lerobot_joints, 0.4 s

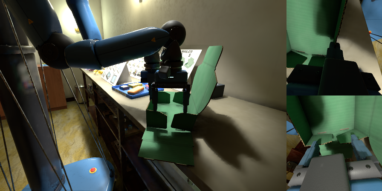R joints -6 16 88 -1 -103 -75, 532 -170 85, 3 -1 -100, 99 -16 3, 86. L joints -30 16 84 0 -99 -71, 481 -12 64, 3 -1 -100, -98 18 -3, 2. Torso joints 739. Base. Camera 458 -604 272, -3 95 -32, 100 3 0
{"right_j1.pos": -5.9, "right_j2.pos": 15.9, "right_j3.pos": 88.4, "right_j4.pos": -0.6, "right_j5.pos": -102.8, "right_j6.pos": -75.1, "right_grip.pos": 91, "left_j1.pos": -29.6, "left_j2.pos": 16.4, "left_j3.pos": 83.8, "left_j4.pos": -0.3, "left_j5.pos": -98.5, "left_j6.pos": -70.8, "left_grip.pos": 3, "t1.pos": 738.6, "forward.pos": 0.0, "left.pos": 0.0, "turn_left.pos": 0.0}

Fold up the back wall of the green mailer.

{"right_j1.pos": -5.6, "right_j2.pos": 16.7, "right_j3.pos": 85.7, "right_j4.pos": 0.1, "right_j5.pos": -102.5, "right_j6.pos": -75.5, "right_grip.pos": 92, "left_j1.pos": -29.5, "left_j2.pos": 16.6, "left_j3.pos": 83.5, "left_j4.pos": -0.3, "left_j5.pos": -98.2, "left_j6.pos": -71.3, "left_grip.pos": 0, "t1.pos": 737.6, "forward.pos": 0.2, "left.pos": -0.1, "turn_left.pos": 0.0}
